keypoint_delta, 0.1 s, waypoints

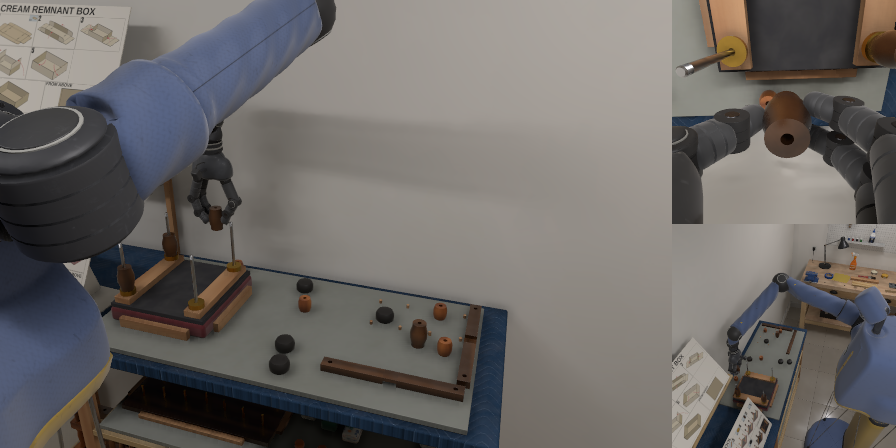R -310 593 1349, 0 100 1, -92 -1 39, 28, tips 0 -26 176, 15 25 178, -15 25 178. Base. Camera 801, 0 41 91, 100 -1 0

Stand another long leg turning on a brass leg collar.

R540450471486500504514500492t500511496i500492497m500491497 B500500500
